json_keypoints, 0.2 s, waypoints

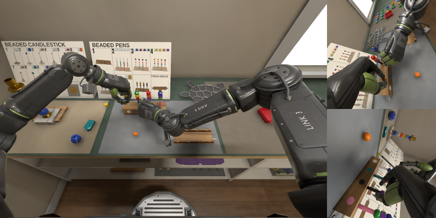R 517 71 89, 91 0 -41, 0 100 0, 11, tips 14 28 125, 15 65 125, 6 43 74, -10 40 66, -21 39 59. L 493 171 142, 0 0 -100, -41 91 0, 1, tips 15 -36 124, 17 -58 126, 7 -45 63, -10 -42 56, -22 -41 51. Base. Head 0 50. Camera 100 2 561, 64 0 -77, 0 -100 0
{"right": {"points": [407.4, 71.8, 138.1, 516.7, 55.9, 88.7, 516.8, 86.7, 88.7], "thumb": [14.5, 28.5, 124.8], "index": [14.9, 65.5, 125.4], "middle": [6.2, 43.1, 74.2], "ring": [-9.7, 39.7, 65.6], "little": [-21.2, 39.2, 59.3]}, "left": {"points": [493.0, 170.3, 262.3, 488.7, 180.2, 142.3, 497.1, 161.3, 142.3], "thumb": [15.1, -35.9, 124.4], "index": [16.6, -58.3, 125.8], "middle": [6.8, -45.0, 63.2], "ring": [-10.4, -42.3, 56.1], "little": [-21.9, -41.3, 50.9]}, "base": [0.0, 0.0, 0.000], "head": [0.001, 0.874]}

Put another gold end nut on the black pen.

{"right": {"points": [407.3, 71.6, 138.1, 516.7, 56.3, 88.7, 516.8, 86.5, 88.7], "thumb": [14.6, 28.6, 124.8], "index": [14.7, 65.2, 125.3], "middle": [6.7, 43.9, 73.5], "ring": [-9.6, 39.7, 65.2], "little": [-20.8, 39.3, 57.7]}, "left": {"points": [536.4, 98.3, 296.7, 531.8, 107.7, 176.7, 540.7, 89.7, 176.7], "thumb": [17.1, -44.9, 122.4], "index": [16.9, -49.6, 123.2], "middle": [6.8, -45.0, 63.1], "ring": [-10.6, -42.5, 55.9], "little": [-21.2, -40.4, 51.6]}, "base": [-0.1, 0.3, 0.000]}
